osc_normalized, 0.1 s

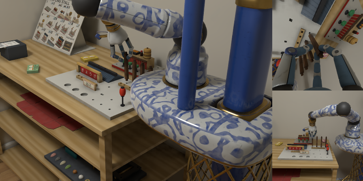R 455 -79 148, -1 -40 -92, -4 -92 40, 17, tips 0 -23 147, 12 5 147, -12 5 147. Base. Camera -579 870 647, 64 -63 -43, -70 -72 1

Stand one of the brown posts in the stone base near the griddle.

[0.040, -0.050, 0.074, 0.000, 0.000, 0.000, 0.97, 0.000, 0.000, 0.000, 0.000, 0.000, 0.000, 0.000, 0.000, 0.000, 0.000, 0.000, 0.000]
